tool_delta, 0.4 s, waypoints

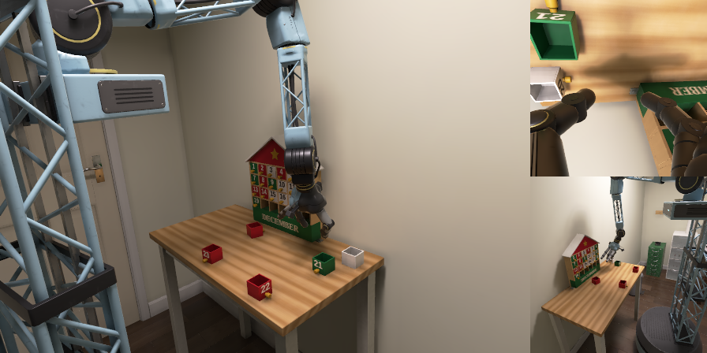R 132 451 1020, 16 92 36, -68 -16 72, 61, tips 0 -44 176, 30 125 157, 0 41 178, -30 124 157. Camera 562, -2 25 97, 100 7 0

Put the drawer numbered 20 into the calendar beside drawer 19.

R466376493505511503501t500500500i500501499m500501500r500501500
